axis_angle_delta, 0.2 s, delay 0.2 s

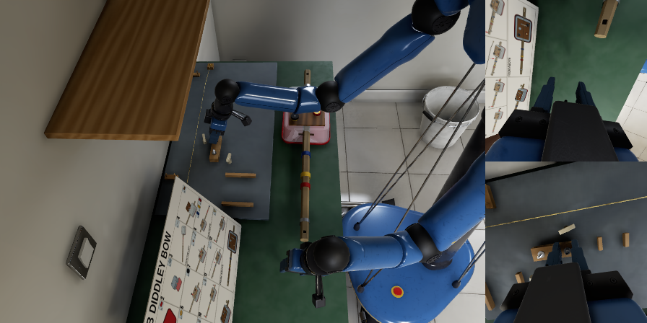R 697 -301 50, 30 -7 -95, -23 -97 0, 23. L 547 233 108, 27 -29 -92, -92 20 -34, 44. Base. Camera 666 638 1142, -4 -60 -80, -98 16 -8

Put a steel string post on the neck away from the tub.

right position: 0.0 0.1 -0.1; gripper: 0.0
left position: 0.0 0.0 0.0
base: 0.0 0.0 0.0
